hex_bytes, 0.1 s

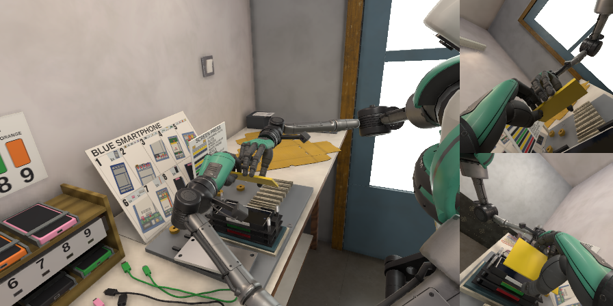R 36 342 644, -34 71 -62, -33 -71 -63, 79, tips 15 0 124, 24 94 126, 6 94 126, -10 40 66, -22 39 59. L -15 325 640, 26 59 77, -31 80 -51, 1, tips 14 -40 124, 23 -55 125, 5 -55 125, -10 -43 56, -22 -41 51. Base. Camera 494, -3 38 92, 100 9 0

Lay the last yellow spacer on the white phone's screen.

8058028008008008003018008208068007F28008007F2800800800800800800800800800800800800800FF4800800800800800800800800800800800800800800800800800800
